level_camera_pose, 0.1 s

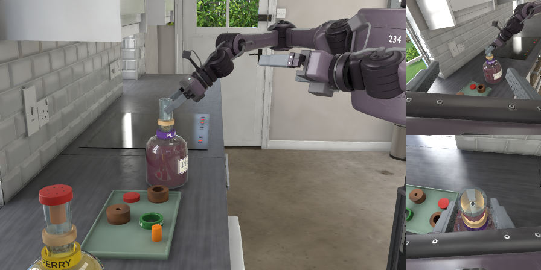R -105 294 1291, -77 62 -17, -22 0 98, 52. L 164 119 875, -65 7 75, 73 34 60, 110. Camera 1441, 0 28 96, 100 -1 0
R474574573423562483478500598052 L541530469435507575573534560110

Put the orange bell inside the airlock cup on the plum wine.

R480566574423561481476500597039
